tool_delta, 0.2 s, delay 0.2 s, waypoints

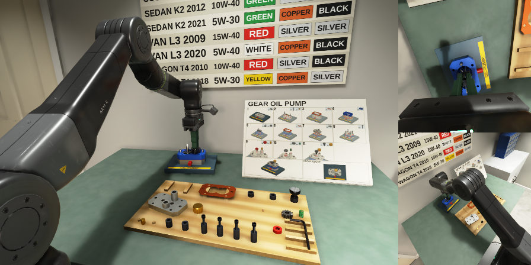R -32 312 893, 0 100 1, -33 1 -94, 9. Base. Camera 410, -1 28 96, 100 5 0

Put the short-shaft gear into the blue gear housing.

R500500518500500500491 B500500500
